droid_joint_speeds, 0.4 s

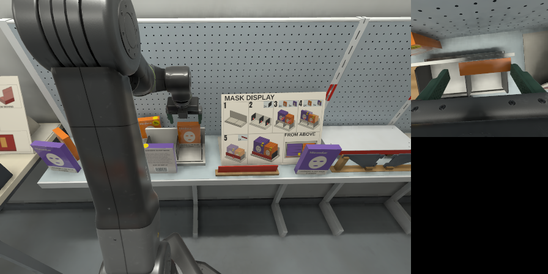R joints 35 27 90 0 44 1, 452 -354 172, 26 -19 -95, -59 -81 0, 104. Torso joints 385. Base. Head -36 42. Camera -102 -51 653, 60 -43 -67, -59 -81 0

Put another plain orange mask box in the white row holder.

[-0.41, 0.07, -0.13, -0.13, 0.23, 0.85, 0.06, 0.000, 0.000, 0.000, 0.000, 0.00, 0.00]
